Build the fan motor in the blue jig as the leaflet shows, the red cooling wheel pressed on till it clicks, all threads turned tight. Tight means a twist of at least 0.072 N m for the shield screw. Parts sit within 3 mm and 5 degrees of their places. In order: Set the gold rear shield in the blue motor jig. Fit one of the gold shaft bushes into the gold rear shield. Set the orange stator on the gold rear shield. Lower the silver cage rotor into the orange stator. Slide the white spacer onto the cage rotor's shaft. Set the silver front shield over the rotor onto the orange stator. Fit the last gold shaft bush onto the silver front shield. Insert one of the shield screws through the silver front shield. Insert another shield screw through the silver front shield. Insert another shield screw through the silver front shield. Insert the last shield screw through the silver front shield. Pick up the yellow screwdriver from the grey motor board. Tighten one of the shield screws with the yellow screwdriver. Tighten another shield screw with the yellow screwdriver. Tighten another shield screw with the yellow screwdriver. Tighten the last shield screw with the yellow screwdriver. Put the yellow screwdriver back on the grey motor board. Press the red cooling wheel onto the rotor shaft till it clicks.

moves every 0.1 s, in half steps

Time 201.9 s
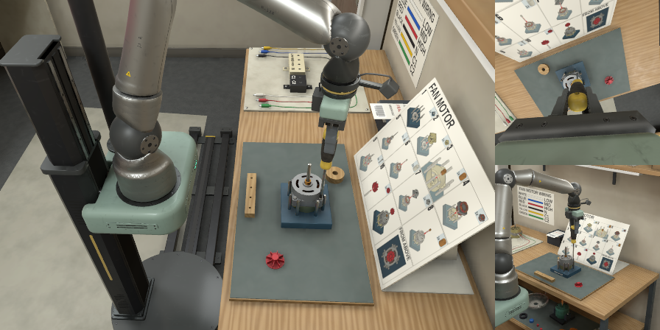C544 R540639407501600498459499409031e460560448

R499506497498616499500e523518549
R499506497498618499500
R498506499498618499500e533528561
R498506499498616499500
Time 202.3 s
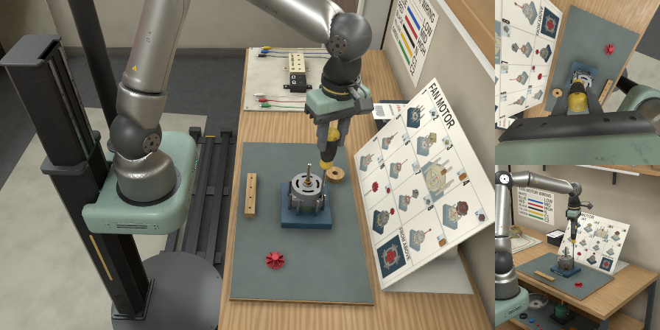C544 R539639407499600498403499474031e466564459

R497506501498616499500
R497506501498616499500e544546560
R497506501498618499500
R497506501498618499500
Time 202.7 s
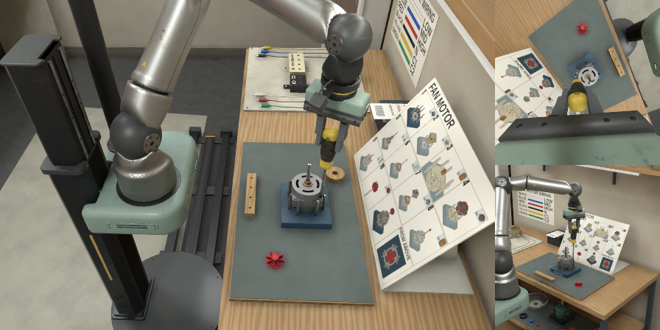C544 R538639407498600499419499559031e475573471

R497506501498616499500
R499506504497616501500e550562544
R499506504497618501500
R501506504497616501500
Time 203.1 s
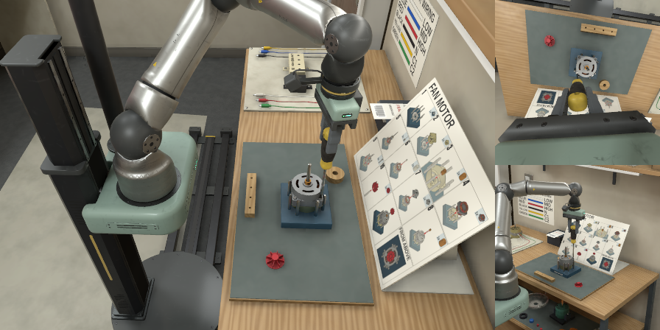C544 R538639408498600500494499600031e485585480

R499506502499616502500
R501506503499614502500e545562523
R501506504499600502500
R501506504499578502500
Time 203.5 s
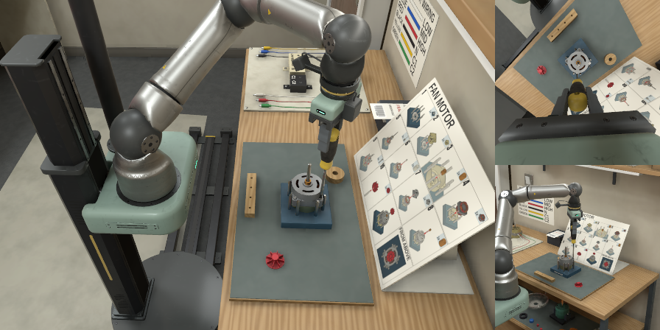C544 R538639409499600502567500575031e493597484

R501506503499544502500
hold
R500506500
hold
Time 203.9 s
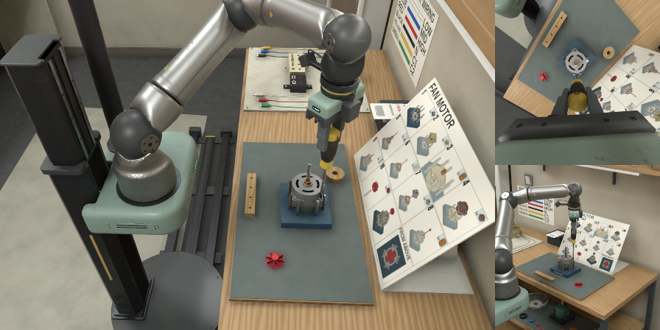C544 R539639409499600502575500566031e495599484

hold
R500498500500496500500
R498494499500488500500
R498492499500474500500
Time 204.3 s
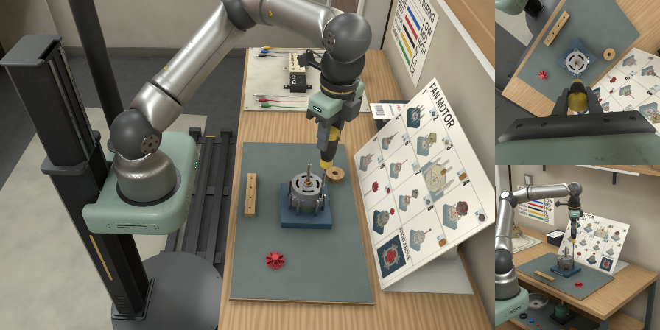C544 R538638409499600502570500571031e495598484

R498496499500456500500
R499498497500428500500e479470493
R499500497500404500500
R501500498500394500500
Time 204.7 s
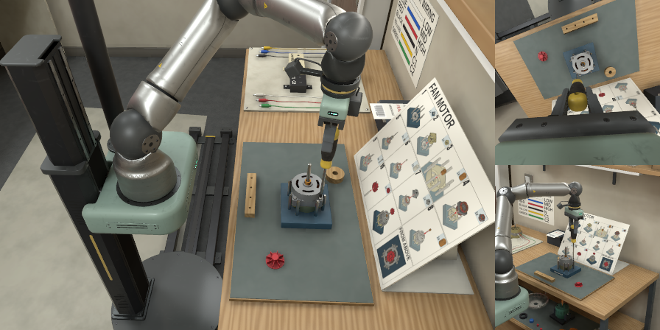C544 R538638408498600501517500598031e490591482

R501498498500392500500
R501498496500392500500
R501500498500392500500
R501500498500392500500e460454469
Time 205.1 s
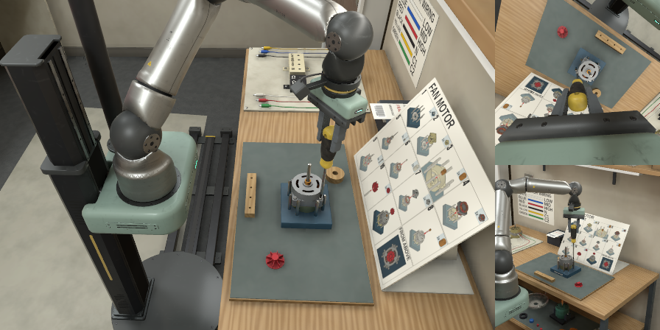C544 R538638407498600499439500579031e480579476

R501498496500392500500
R503498497500394500500
R503500499500394500500
R504500501500392500500
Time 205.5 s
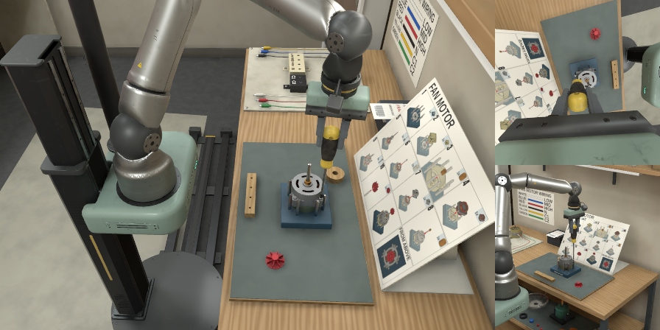C544 R539638407499600497400499508031e471569467

R504498501500392500500e465466449
R502498501500392500500
R502500501499392502500
R502500501499394502500
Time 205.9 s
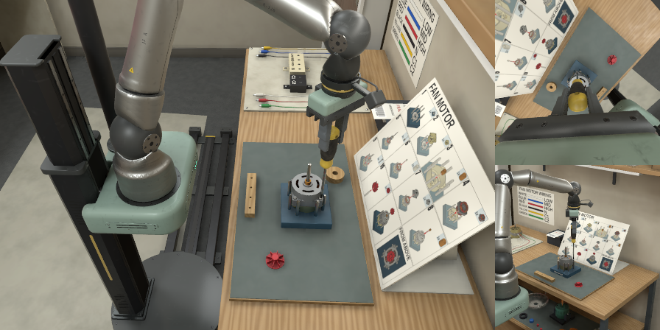C544 R540638407501600497427498432031e463562455

R503500503502394501500e478484456
R501500504502392501500
R501498503500392500500
R501498503500392500500
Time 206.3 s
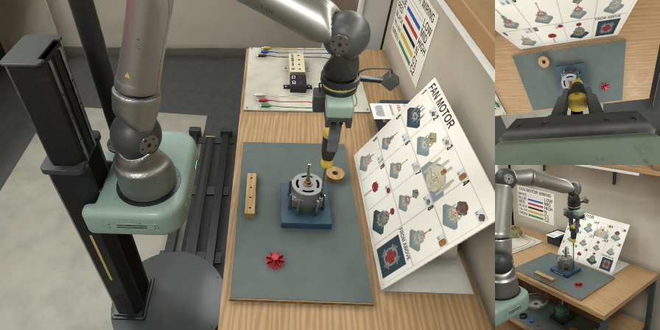C544 R540638408502600499501499400031e458559445

R499500504500392500500
R499500504500392500500e495496485
R497500503500392500500
R499500504500392500500
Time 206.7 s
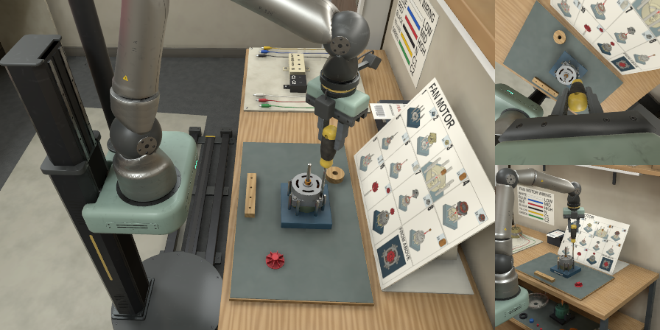C544 R540638409502600501575499434031e457558441

R497498501500394500500
R497498501500394500500
R496500501500392500500
R496500499500392500500
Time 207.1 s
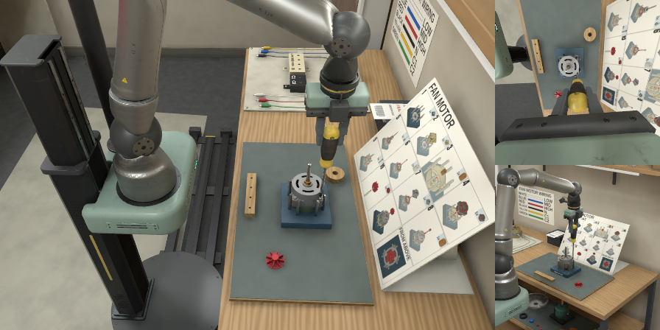C544 R539638409500600502599499510031e456558438

R498500499500394500500
R498500499500406500500
R498500499500426500500e503502503
R498500499500458500500
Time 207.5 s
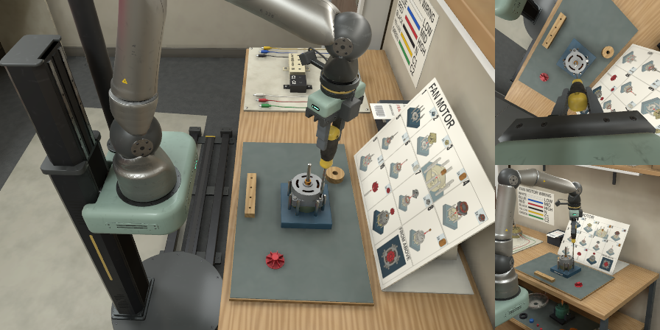C544 R538638409499600502574499567031e456558437

R499500502500486500500
hold
hold
R501500498
R501502498
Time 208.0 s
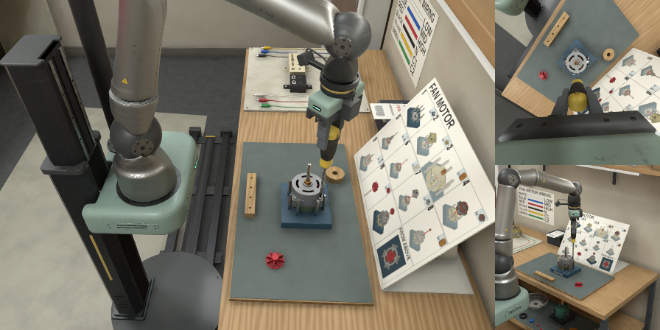C544 R538638409499600502572499569031e456558437

R502506501
R502510501500502500500
R500508500500518500500
R500506500500540500500
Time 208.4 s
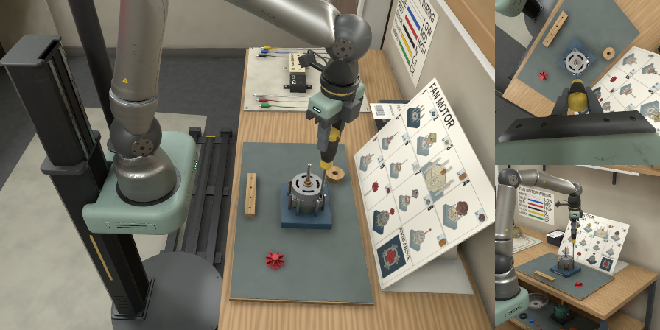C544 R539639408499600502576499565031e457558437

R502506501500572500500
R504506501500598500500
R504506501500610500500
R504506501500612500500
